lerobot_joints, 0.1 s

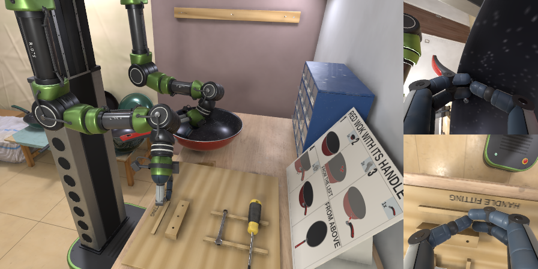R joints -6 -10 108 -42 -88 -104, 422 -266 912, 2 -5 -100, -30 95 -6, 0, tips 0 -7 129, 12 5 129, -12 9 131. L joints -9 -5 99 -159 111 70, 304 37 947, -57 -72 -40, 12 41 -91, 0, tips 0 7 128, 12 -9 130, -12 -6 129. Torso joints 753. Base. Camera 699 -742 1439, -29 82 -49, 94 34 2
{"right_j1.pos": -6.2, "right_j2.pos": -10.0, "right_j3.pos": 108.3, "right_j4.pos": -42.2, "right_j5.pos": -88.2, "right_j6.pos": -103.9, "right_grip.pos": 0, "right_thumb_x.pos": 0.0, "right_thumb_y.pos": -7.3, "right_thumb_z.pos": 129.1, "right_index_x.pos": 11.5, "right_index_y.pos": 5.0, "right_index_z.pos": 129.0, "right_middle_x.pos": -11.5, "right_middle_y.pos": 8.7, "right_middle_z.pos": 131.0, "left_j1.pos": -8.6, "left_j2.pos": -5.4, "left_j3.pos": 98.6, "left_j4.pos": -158.6, "left_j5.pos": 111.3, "left_j6.pos": 70.4, "left_grip.pos": 0, "left_thumb_x.pos": 0.0, "left_thumb_y.pos": 7.5, "left_thumb_z.pos": 127.8, "left_index_x.pos": 11.5, "left_index_y.pos": -8.9, "left_index_z.pos": 130.4, "left_middle_x.pos": -11.5, "left_middle_y.pos": -6.0, "left_middle_z.pos": 129.3, "t1.pos": 753.4, "forward.pos": 0.0, "left.pos": 0.0, "turn_left.pos": 0.0}

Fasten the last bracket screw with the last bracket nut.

{"right_j1.pos": -6.2, "right_j2.pos": -9.9, "right_j3.pos": 110.1, "right_j4.pos": -42.2, "right_j5.pos": -89.6, "right_j6.pos": -105.1, "right_grip.pos": 0, "right_thumb_x.pos": 0.0, "right_thumb_y.pos": -4.8, "right_thumb_z.pos": 127.3, "right_index_x.pos": 11.5, "right_index_y.pos": 4.6, "right_index_z.pos": 128.8, "right_middle_x.pos": -11.5, "right_middle_y.pos": 5.2, "right_middle_z.pos": 129.4, "left_j1.pos": -8.7, "left_j2.pos": -5.5, "left_j3.pos": 98.6, "left_j4.pos": -158.6, "left_j5.pos": 111.2, "left_j6.pos": 70.5, "left_grip.pos": 0, "left_thumb_x.pos": 0.0, "left_thumb_y.pos": 6.4, "left_thumb_z.pos": 127.6, "left_index_x.pos": 11.5, "left_index_y.pos": -4.9, "left_index_z.pos": 128.3, "left_middle_x.pos": -11.5, "left_middle_y.pos": -6.2, "left_middle_z.pos": 128.5, "t1.pos": 753.4, "forward.pos": 0.0, "left.pos": 0.0, "turn_left.pos": 0.0}
